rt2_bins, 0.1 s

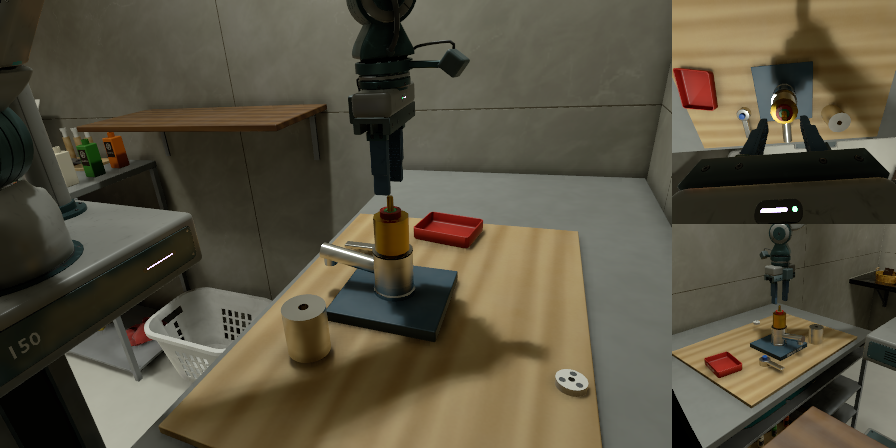R 487 275 207, 0 0 -100, 2 -100 0, 46. Base. Camera 681 -249 392, -43 81 -40, 90 43 -10

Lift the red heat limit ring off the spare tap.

0 128 127 122 128 128 128 149 128 128 128
